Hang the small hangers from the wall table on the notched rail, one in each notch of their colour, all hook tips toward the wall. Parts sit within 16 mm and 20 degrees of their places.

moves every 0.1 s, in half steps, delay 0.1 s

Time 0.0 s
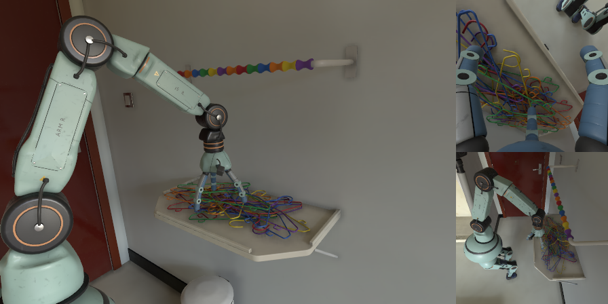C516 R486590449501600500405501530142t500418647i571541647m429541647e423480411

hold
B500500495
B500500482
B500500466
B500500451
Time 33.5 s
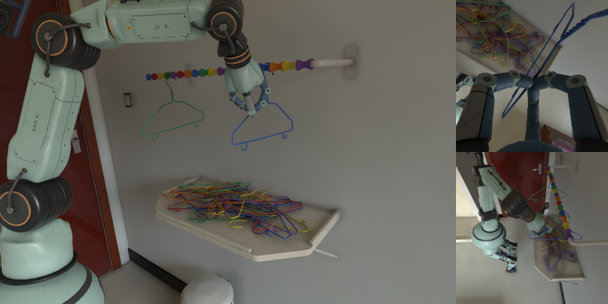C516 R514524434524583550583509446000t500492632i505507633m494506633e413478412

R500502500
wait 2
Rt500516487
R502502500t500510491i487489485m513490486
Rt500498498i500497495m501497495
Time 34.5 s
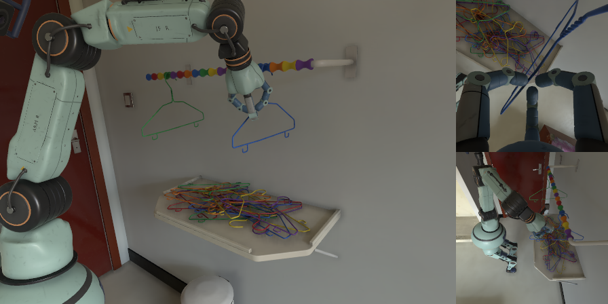C516 R515525434524583550583508446016t500483633i514508632m487508632e414479412

R502498498
R497486492t500501500
R490472485500498498500
R477466489493488493500
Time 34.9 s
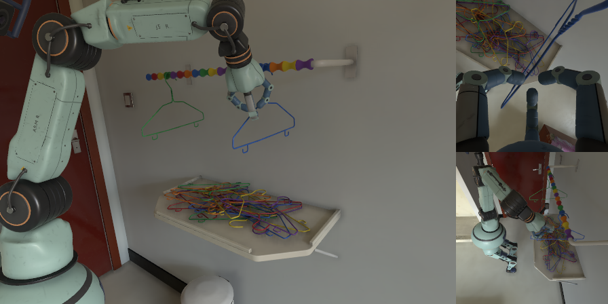C516 R515523433524583550584508446022t500481633i517509632m484509633e414479412

R466476499483476488500
R459500523476462481500
R456522541471452476500
R457538549467446475500
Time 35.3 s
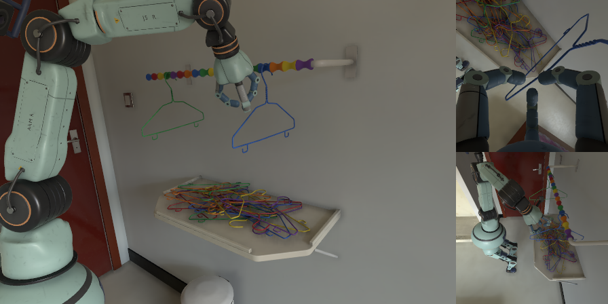C516 R507521435524587544593492465022t500481633i517509632m484510633e408476413

R461546551469444476500
R465552552471446478500
R469556554470446480500
R470562557472444482500
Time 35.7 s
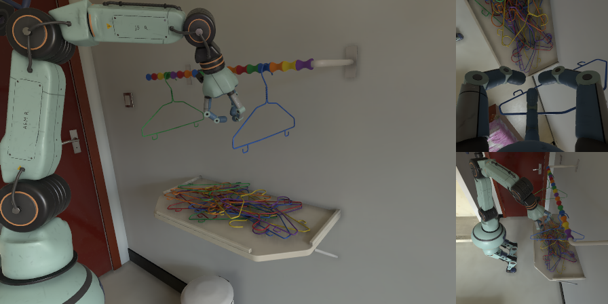C516 R499532446524591532595471510022t500481633i517509632m484510633e398474417

R474566557474442482500
R478566558476444485500
R480568558478444487500
R480572560478442487500
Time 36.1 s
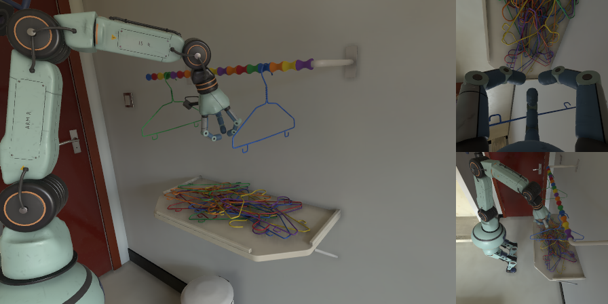C516 R493546458524594524577466555022t500481633i517509632m484510633e396474418

R482572560479444489500
R485574565479442493500
R489572565480444495500
R493576570480442497500
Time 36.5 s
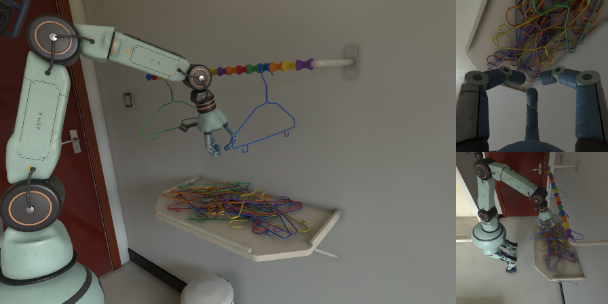C516 R490563472522596518542474587022t500481633i517509632m484510633e401476423

R499574570480444499500
R504576575479446503500
R508576576479450505500
R512578578477452507500
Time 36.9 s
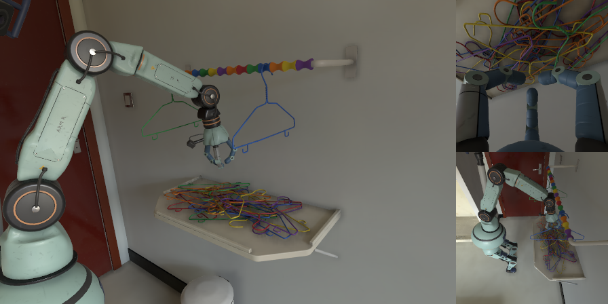C516 R489579488515598510503490599022t500481633i517509632m484510633e413483434

R514578579474454511500
R513572570476462511500
R512564558479472507500
R510550544483478504500
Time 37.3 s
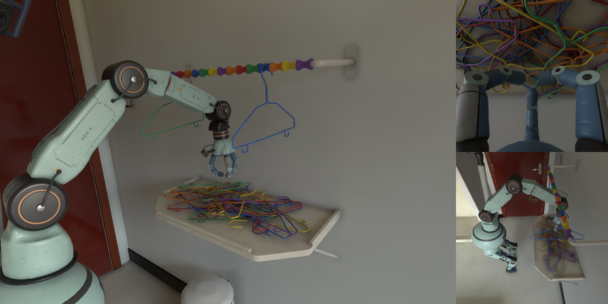C516 R492596503506600494471508595022t500481633i517509632m484510633e427500451

R506534527490486503500
R502518512494494501500
hold
hold
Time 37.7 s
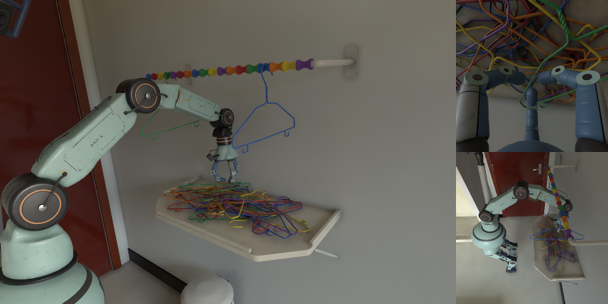C516 R493602508505599486463515592022t500481633i517509632m484510633e432511460

hold
R503506506500498500500
R506512513498496500500
R510524515494496501500
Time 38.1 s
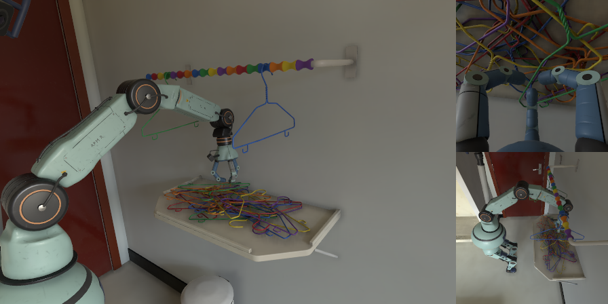C516 R494603509505599486462515591022t500481633i517509632m484510633e432512460

R512530516494494501500
R510534513492492501500
R507530509492494501500
R503524504494496501500
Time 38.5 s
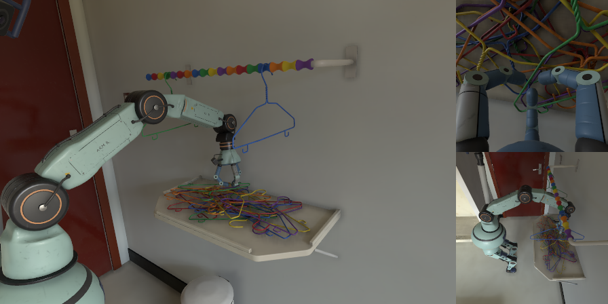C516 R496609512505598481458519588022t500481633i517509632m484510633e435520464

R502516502496496501500
R502508500498498500500
hold
hold
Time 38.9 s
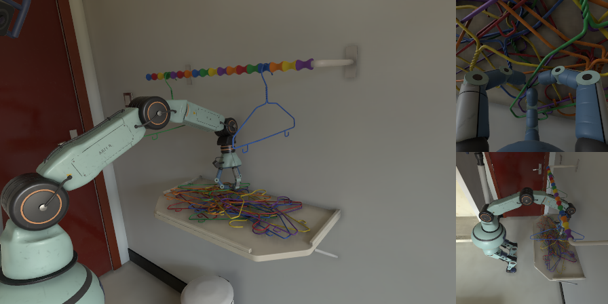C516 R497612512505598478456522587022t500481633i517509632m484510633e436525467

hold
Rt500505500i496498500m504497500
hold
Rt500505500i496498500m504497500
Rt500505500i496498500m505497500
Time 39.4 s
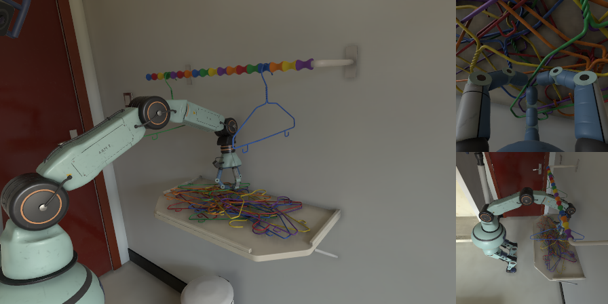C516 R497612512505598479456521587014t500485633i514508632m487507633e436525467

Rt500504500i496498500m505498500
Rt500505500i496498500m505498500
Rt500505500i496498500m505497500
Rt500500499i496497500m505497500
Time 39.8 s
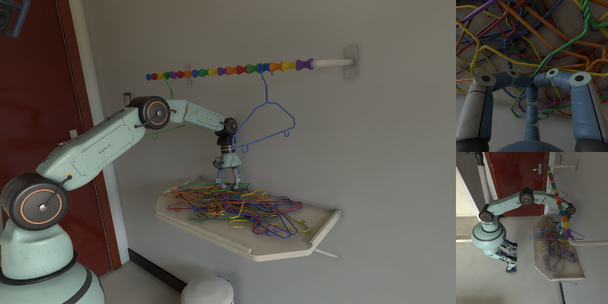C516 R497612512505598479456521587005t500490633i510506633m492505633e436525467

Rt500499499i495497499
Rt500502499i497497499m502498498
Rt500509495i491495492m509494491
Rt500515490i484491484m516490483
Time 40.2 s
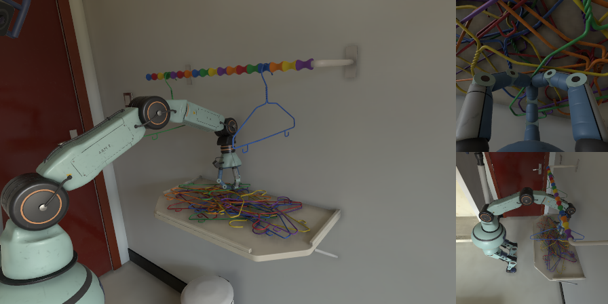C516 R497612512505598479456521587002t500490633i507504634m494504634e436525467

Rt500519485i479487477m522487476
Ri480487478
R498498500t500517486
R498496498m520485477
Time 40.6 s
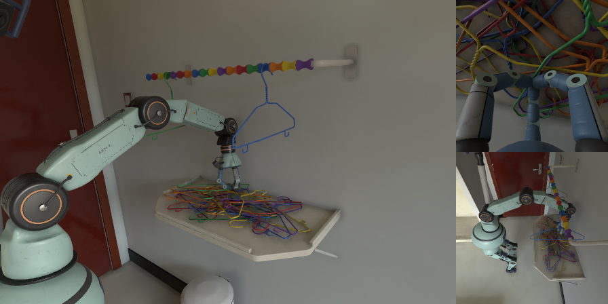C516 R497612512505598479456522587000t500492633i506506633m495506633e436525467

R498492498500502502500
R499486496499506504500
R497480494499508504500
R495474489499510504500
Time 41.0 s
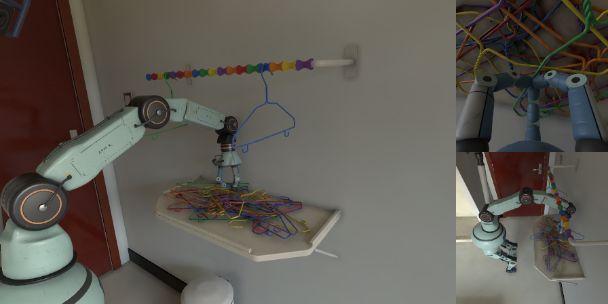C516 R496610512503598478458521588000t500492633i506506633m495506633e436524466

R490462485499516506500
R483450478499522510500
R476444469497530510500
R467440457493540509500
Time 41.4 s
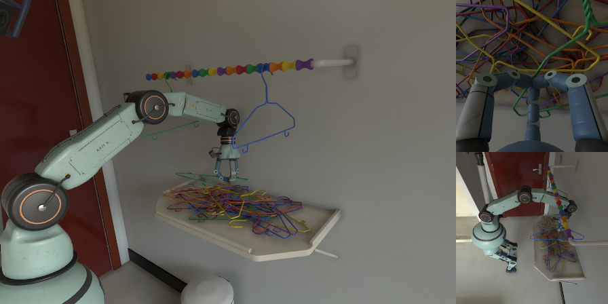C516 R493601507495597478470520593000t500492633i506506633m495506633e436520463

R459442442489544507500
R459448430488542502500
R459454418488540500500
R460458408486536498500
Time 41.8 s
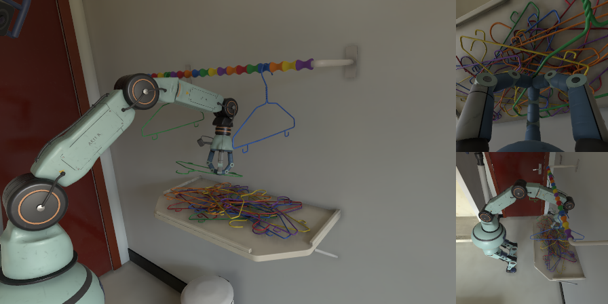C516 R484589494484595474500526597000t500492633i506506633m495506633e432508456

R462462406482532496500
R464462404480532495500
R467462403480534497500
R470462405480534497500
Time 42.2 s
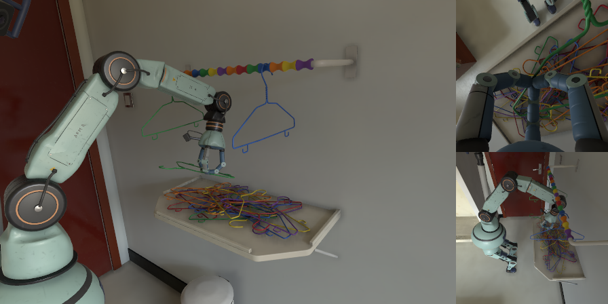C516 R476580473480593468525537590000t500492633i506506633m495506633e424494445

R472464405476534495500
R474464406476534495500
R478466406476536495500
R480466407475538493500
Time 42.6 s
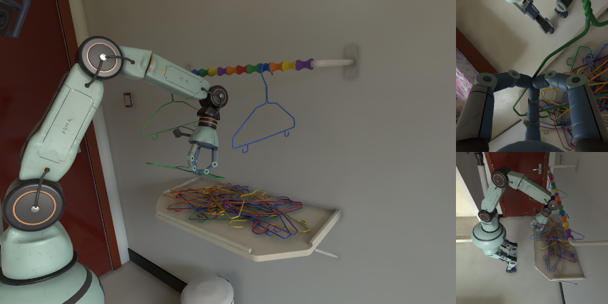C516 R469572452474588460548548574000t500492633i506506633m495506633e418486436

R481470413477538493500
R484472421481534491500
R490478438485528492500
R494484457491522493500
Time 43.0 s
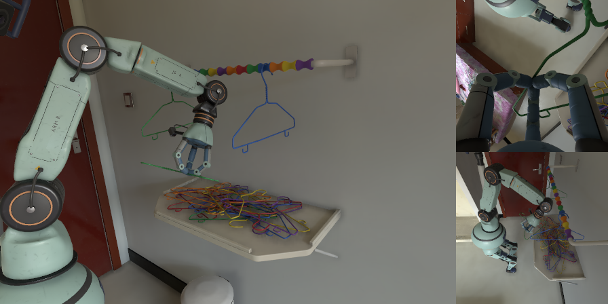C516 R465566434468583455568553550000t500492633i506506633m495506633e413482429

R497490473495514495500
hold
R500500498498500500500
hold
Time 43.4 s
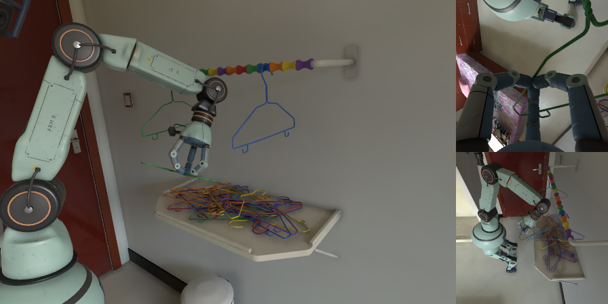C516 R465564429466583455574553542000t500492633i506506633m495506633e412480426

hold
R501498494497504496500t500514489i484489483m517487482
R502494486495510491500t500511492i488491488m513489487
R501492478492514487500t500509494i490492491m510491490
